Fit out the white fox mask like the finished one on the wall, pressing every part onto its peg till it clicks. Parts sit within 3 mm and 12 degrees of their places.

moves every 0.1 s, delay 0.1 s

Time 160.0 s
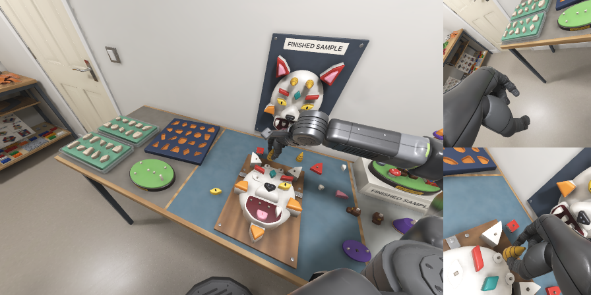C542 R547605357499600500489499599008t515531624i515564625m507545563r490542556l478542551e619556294 L377580254500600500535500406024t515480624i515426625m506456574r490460566l479461559e387548155

hold
R500502500500500499500
R499509499502500498500
R499518499503500497500
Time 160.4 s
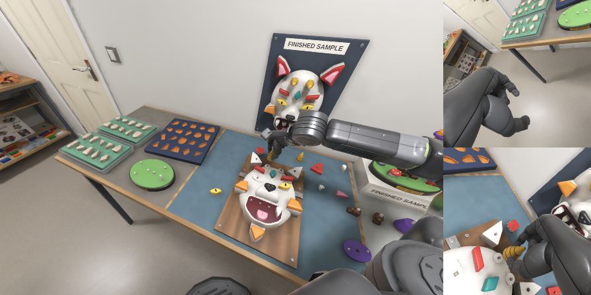C542 R547605357500600500489500599008t515531624i515564625m507545563r490542556l478542551e619556294 L377580254500600500535500406024t515480624i515426625m506456574r490460566l479461559e387548154

R499521500503500498500
R499518501
R500513501
R500508501
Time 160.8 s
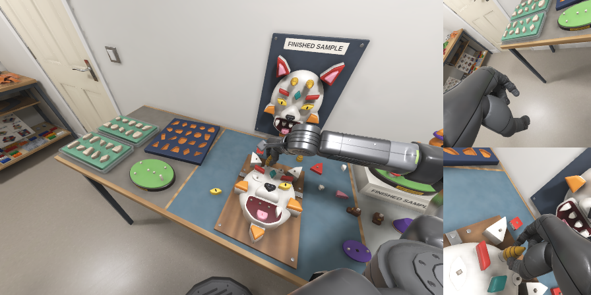C542 R547613356502600504489496599008t515531624i515564625m507545563r490542556l478542551e619557294 L377580254500600500535500406024t515480624i515426625m506456574r490460566l479461559e387548154

R500505501
R500504501
R500505501
R500506501
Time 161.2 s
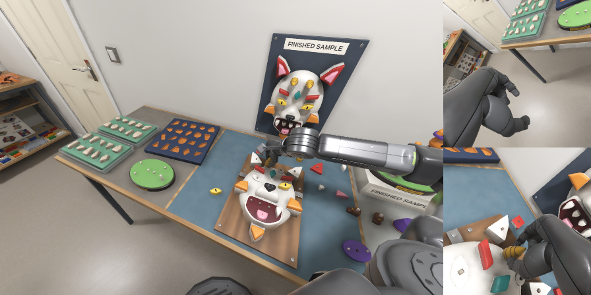C542 R547615356502600504489496599008t515531624i515564625m507545563r490542556l478542551e619558295 L377580254500600500535500406024t515480624i515426625m506456574r490460566l479461559e387548154

hold
hold
R500505501t502519494i503479493r500501500
R500509501t504530488i506469486
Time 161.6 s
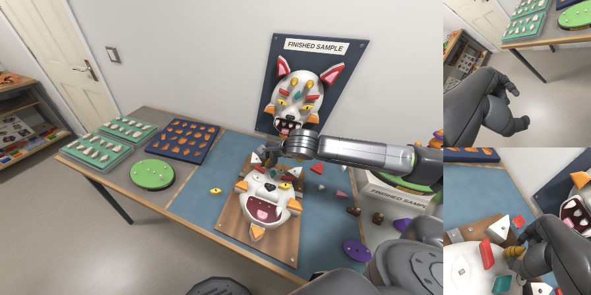C542 R547616357502600504489496599008t515531624i515564625m507545563r490542556l478542551e619558295 L377580254500600500535500406024t515480624i515426625m506456574r490460566l479461559e387548154

R501513501t504533486i506468484
R501516501i506468484
R501516501t504533485
hold
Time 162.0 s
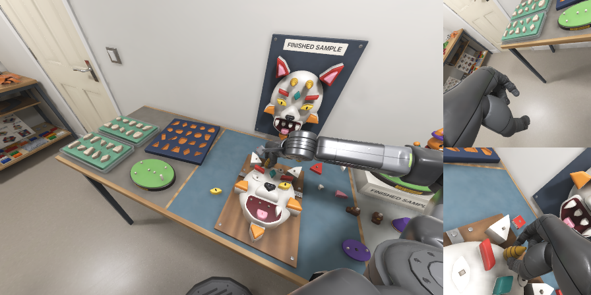C542 R547617358502600505489495599008t515531624i516563625m507545563r490543556l478542551e619558296 L377580254500600500535500406024t515480624i515426625m506456574r490460566l479461559e387548156

hold
R501506501t504529489i505472488
R501499500t503521493i503480493
R501499500t501507498i501493498
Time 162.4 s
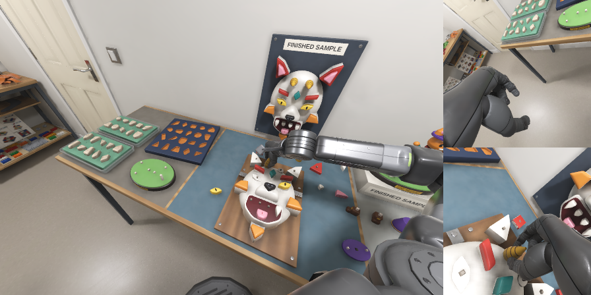C542 R547616358502600504489496599008t514531624i515562625m507545563r490543556l478542551e619558296 L377580254500600500535500406024t515480624i515426625m506456574r490460566l479461559e386548156

R501499500t500500499i501501500
Rt500499500i500501500
Rt500499500i500502500
Rt500498500i500502500
